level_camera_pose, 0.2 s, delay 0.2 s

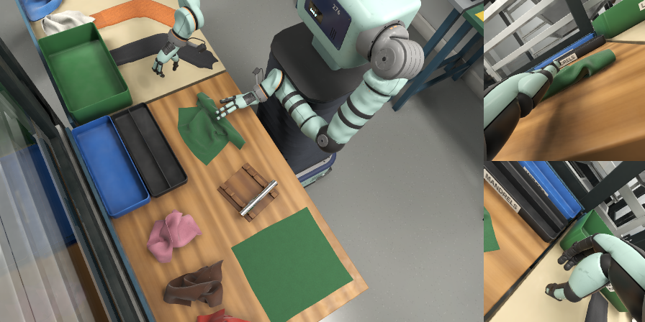R -163 1039 786, 0 100 0, -84 0 -54, 33, tips 12 17 105, 18 63 105, 3 63 106. L 51 1153 709, -52 86 -4, 64 42 65, 25, tips 47 -87 63, 23 -121 81, 4 -129 86. Base. Camera 1938, 8 91 40, 100 -8 0
R459760446500600500416500446033t500500500i500500500m500500500 L513788427448586496564542565025t500500500i500500500m500500500 B500500500

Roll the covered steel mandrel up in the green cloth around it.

R460760447500600500413500451040t500496500i500503500m500503500 L513789427448586496564542565025t499500500
